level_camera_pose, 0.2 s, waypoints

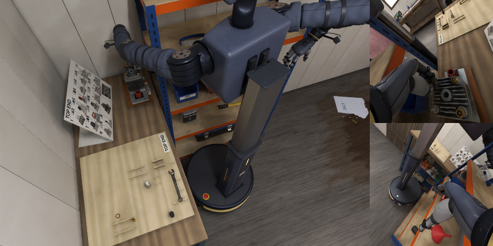R 570 893 964, 0 100 0, -88 0 -47, 96, tips 15 -12 123, 21 106 124, 4 106 125, -13 107 122, -28 104 102. L -313 944 995, 0 100 -1, -64 0 77, 4, tips 16 -35 124, 23 -51 123, 5 -57 127, -10 -43 56, -22 -42 51. Base. Camera 1135, -3 83 55, 100 4 0
R642723491500600500412500453096t500500500i500500500m500500500r500500500l500500500 L422736499500600499436500577004t500500500i500500500m500500500r500500500l500500500 B500500500

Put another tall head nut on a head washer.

L422736499500600499435500576008t500503500i500497500m500497499
